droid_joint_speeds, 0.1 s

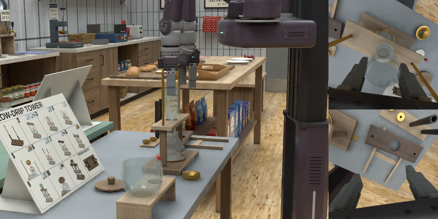R joints 40 13 71 96 34 0 84, 237 -340 256, 0 0 -100, 35 -94 0, 84. L joints -46 41 32 94 1 13 43, 308 -74 266, 0 0 -100, 5 100 0, 59. Torso joints 911. Base. Camera 354 1727 527, -1 -98 -18, -100 1 -1

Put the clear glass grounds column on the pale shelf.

[0.00, 0.00, 0.00, 0.00, 0.00, 0.00, 0.00, 0.10, 0.00, 0.09, 0.02, -0.06, 0.00, -0.05, 0.00, 0.46, 0.000, 0.000, 0.000, 0.00]
